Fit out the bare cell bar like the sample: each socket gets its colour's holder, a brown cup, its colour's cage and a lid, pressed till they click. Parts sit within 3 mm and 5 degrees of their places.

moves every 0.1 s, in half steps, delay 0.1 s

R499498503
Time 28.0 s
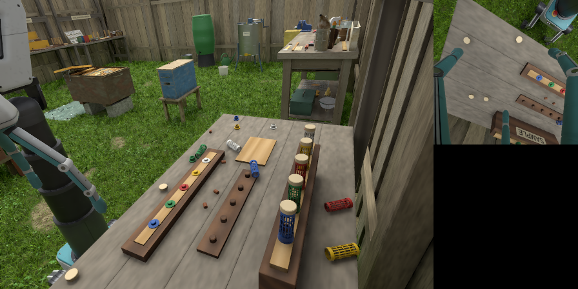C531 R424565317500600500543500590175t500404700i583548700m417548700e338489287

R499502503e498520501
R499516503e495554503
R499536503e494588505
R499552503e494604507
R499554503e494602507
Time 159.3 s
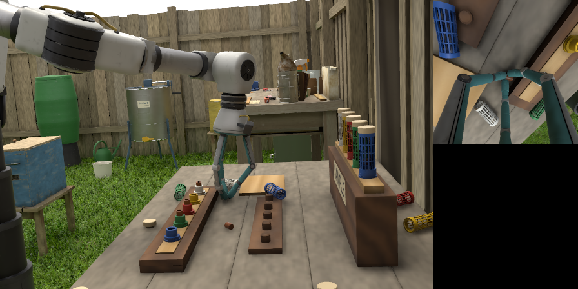C509 R501577543487599501401487510005t500495699i509505700m489505699e434486495

R526496483i496498499
R530496480
R528498481i496497498m505500499
R520500485
R511500493
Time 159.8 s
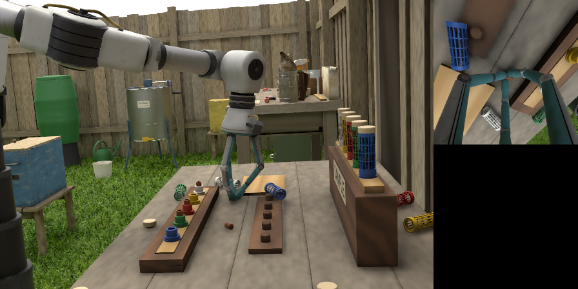C509 R507577540487599501401487510005t500495699i509504700m489505700e435485499

Ri496499499
Ri498499499m502499499
Rt500499500i500500501m500499500
Ri501500500m499500500
Rt500498500i501501500m499501500
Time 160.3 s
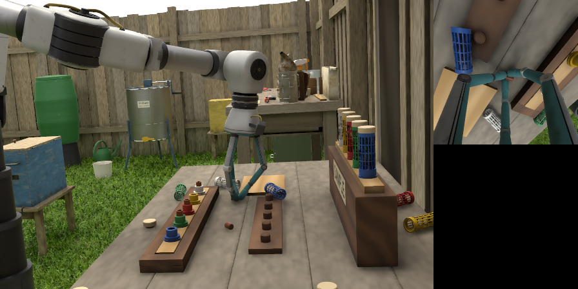C509 R507577539487599501401487510007t500495699i511504700m488505700e435485499

Rt500497500i502501499m498501500
Rt500497500i503502500m498501500
Rt500489501i507505500m493504500
Rt500488501m494504500
Rm497503500
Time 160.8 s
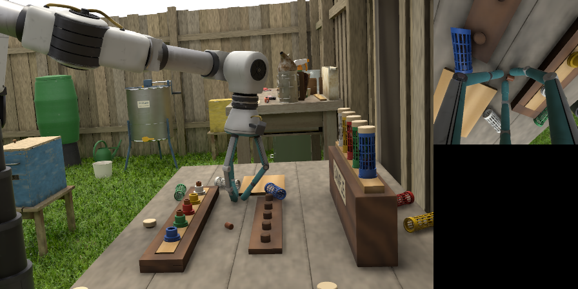C509 R507577539488599501401487510024t500484699i517509700m482509700e435485499

Rt500494501i501501500
Rt500495501m501500500
hold
hold
Rt500496501
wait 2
R498492502500498498500
R494480503500492498500e502486484
R489460509501474494500t500497500
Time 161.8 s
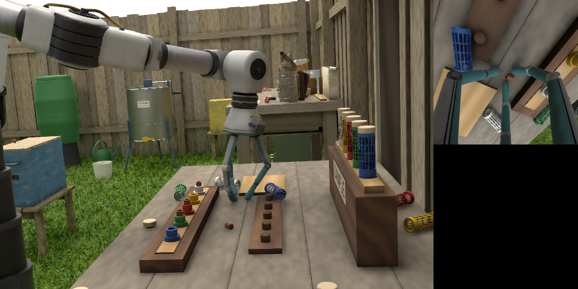C509 R507576539488599501401488509029t500478700i518510700m482510700e435485498

R480446516503454490500t500503500i497499500m503499500
R473448523504436485500t500505499i496498499m504498499
R469460524504428483500i496498499m504498499
R472476521502436486500i499499500m501499500
R478488517501450488500t500503499i498499499m503498499
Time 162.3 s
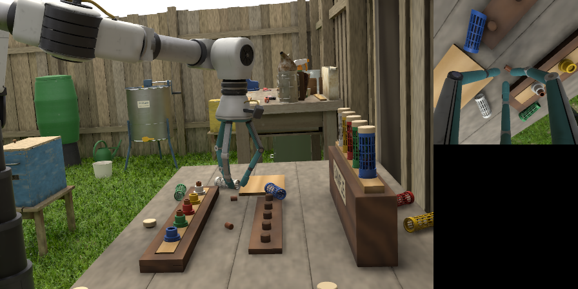C509 R504569542496600500403496476021t500481699i514508699m486508699e434481487

R487494512t500501500i501501500m499501500
hold
R496498504500494500500i502501501
hold
hold
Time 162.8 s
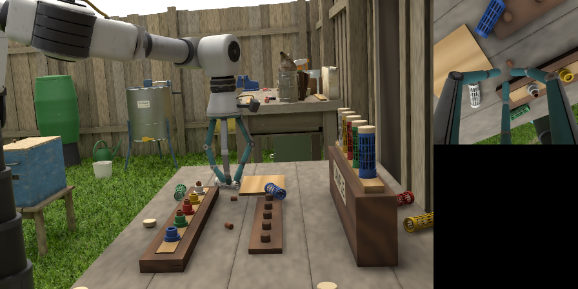C509 R503568544500600500409500459022t500482699i515509699m485509699e433481485

hold
R500498502500510500500
R500498504500520500500
R504498504500540500500
R506498503500556500500
